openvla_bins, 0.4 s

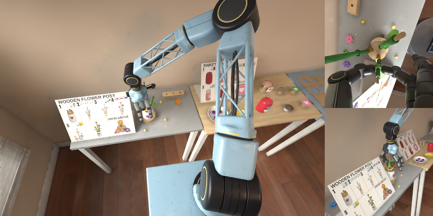R -128 -26 982, 4 48 88, 33 82 -47, 13, tips 0 -21 157, 30 95 176, 0 15 159, -30 100 175. Base. Camera 980, 0 -58 -82

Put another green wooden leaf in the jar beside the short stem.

128 131 134 128 128 128 0 128 128 128 128 128 128 128 128 128 128 128 128 128 128 128
